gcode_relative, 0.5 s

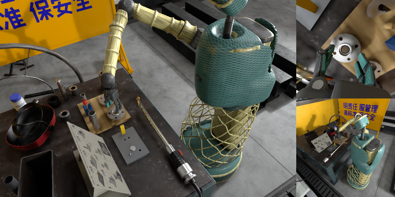R 732 -144 101, 0 0 -100, 59 -81 0, 72. Base. Camera 852 953 1226, -22 -67 -71, -93 37 -6

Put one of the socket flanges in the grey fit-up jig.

G91 G1 X-1.1 Y0.4 Z-39.7 A-0.2 B-0.1 C0.0 S71.8
